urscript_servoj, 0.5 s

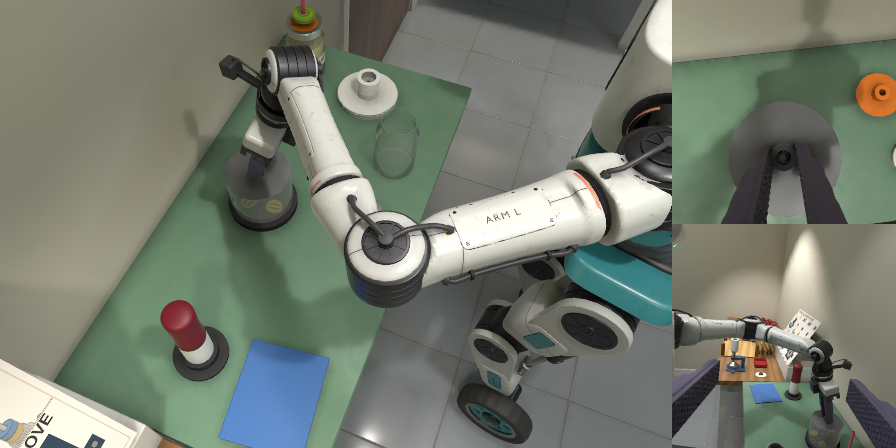R joints 49 35 1 114 -59 84 -20, 372 -110 473, 0 99 -12, 100 0 -1, 128. L joints 81 55 -81 92 -109 80 53, 570 342 113, 29 8 -95, 27 -96 0, 25. Torso joints 382. Base. Camera 125 742 897, 30 -42 -86, -82 -58 0
servoj([0.8549, 0.6156, 0.0193, 1.9871, -1.0325, 1.4685, -0.3466]) # right
rq_move(0) # right
servoj([1.4056, 0.9569, -1.4207, 1.5982, -1.9041, 1.4014, 0.9268]) # left
rq_move(206) # left
set_torso([0.382])
set_base([0.000, 0.000, 0.0000])

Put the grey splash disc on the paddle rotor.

servoj([1.4045, 0.9572, -1.4216, 1.5990, -1.9051, 1.4000, 0.9278]) # left
rq_move(136) # left
set_base([0.000, 0.000, -0.0003])
